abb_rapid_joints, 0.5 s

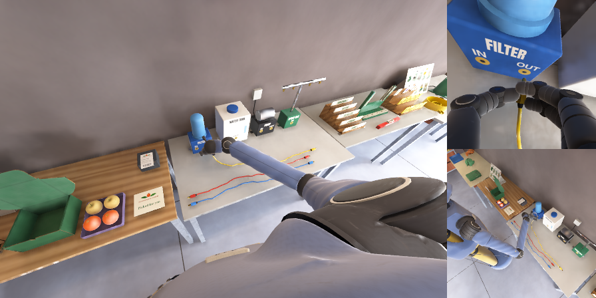R joints 21 34 -37 104 -32 -73 156, 816 -237 59, 60 -14 -78, 5 -98 22, 0, tips 0 -14 161, 15 0 157, -15 16 161. Torso joints 877. Base. Head -24 49. Camera 126 -37 889, 60 -26 -76, -41 -91 0
MoveAbsJ [20.7,33.6,-36.5,104.3,-31.9,-73.4,155.9], vmax, fine, tool0;
g_MoveTo 0.0;
Set_thumb [0.0,-14.2,161.5];
Set_index [15.2,0.0,156.9];
Set_middle [-15.2,15.9,161.1];
Set_torso [876.7];
Set_base [0.0,0.0,0.0];
Set_head [-23.9,49.0];

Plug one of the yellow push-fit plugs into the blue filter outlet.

MoveAbsJ [17.3,22.6,-21.7,100.9,-41.8,-80.1,149.5], vmax, fine, tool0;
g_MoveTo 0.3;
Set_thumb [0.0,-0.2,151.5];
Set_index [15.2,-2.5,155.4];
Set_middle [-15.2,0.9,154.6];
Set_base [-0.1,0.3,0.0];
